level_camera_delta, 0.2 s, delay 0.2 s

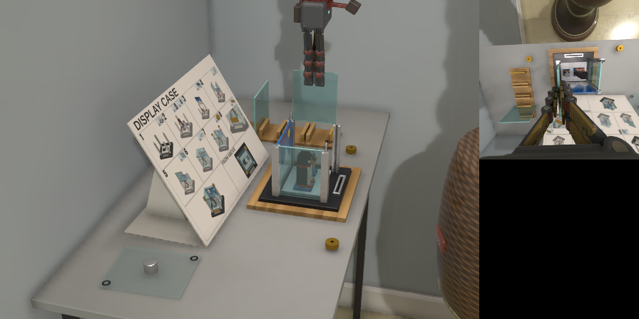R 154 538 1403, 0 100 0, -30 0 -95, 3. Base. Camera 794, -1 47 88, 100 3 0

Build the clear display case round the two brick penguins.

R500506501500500500497 B500500500
